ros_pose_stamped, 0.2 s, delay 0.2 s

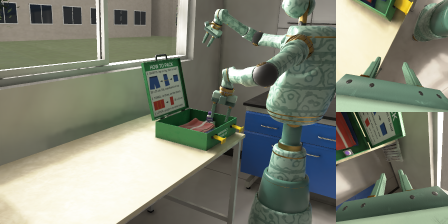R 591 -379 550, 47 -16 -87, 81 -30 50, 35. L 346 289 242, 18 0 -98, -98 0 -18, 60. Base. Camera 68 1810 684, 32 -91 -27, -94 -34 3
right_pose: {position: {x: 0.5914, y: -0.3788, z: 0.5497}, orientation: {x: 0.792, y: 0.553, z: 0.151, w: 0.208}}
right_gripper: {position: 0.0351}
left_pose: {position: {x: 0.3459, y: 0.2890, z: 0.2422}, orientation: {x: -0.703, y: 0.706, z: -0.065, w: 0.063}}
left_gripper: {position: 0.0600}
base: {forward: 0.0000, left: 0.0000, turn_left: 0.000}

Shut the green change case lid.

right_pose: {position: {x: 0.5923, y: -0.3773, z: 0.5495}, orientation: {x: 0.792, y: 0.553, z: 0.150, w: 0.208}}
left_pose: {position: {x: 0.3468, y: 0.2903, z: 0.2415}, orientation: {x: -0.703, y: 0.706, z: -0.065, w: 0.063}}
base: {forward: 0.0237, left: 0.0289, turn_left: 0.014}
